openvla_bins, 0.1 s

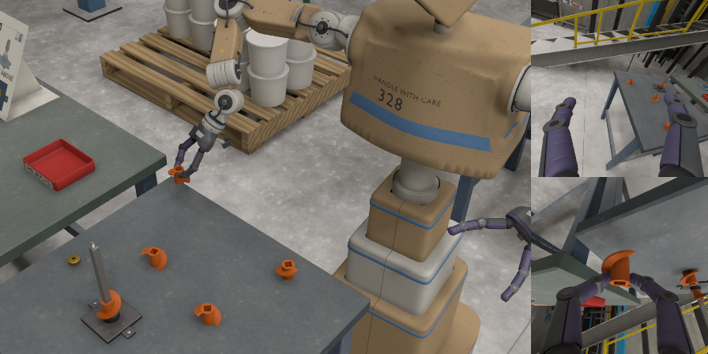R -233 -21 1723, -59 75 30, 39 59 -71, 22, tips 0 -19 145, 0 20 146. L 398 156 1168, -85 51 -15, -53 -76 37, 126, tips 0 75 146, 0 -74 147. Base. Camera 1162, -1 -77 -63

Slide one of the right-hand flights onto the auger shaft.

125 107 126 128 122 123 15 128 128 128 128 128 128 128 128 128 128 128 128 255 128 128 128 128 128 128 128 128 128
